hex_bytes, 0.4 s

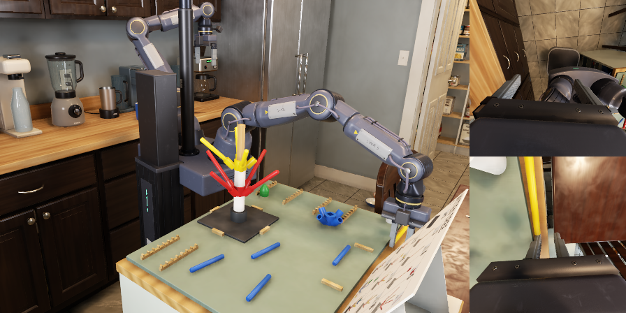R 465 565 898, -3 100 -4, 80 0 -60, 26. L -132 173 1794, 0 100 0, 66 0 -75, 110. Base. Camera 580, 1 33 94, 100 -2 0

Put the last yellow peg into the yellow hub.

91280B7F4800800800C3F800800800800800800000800800800
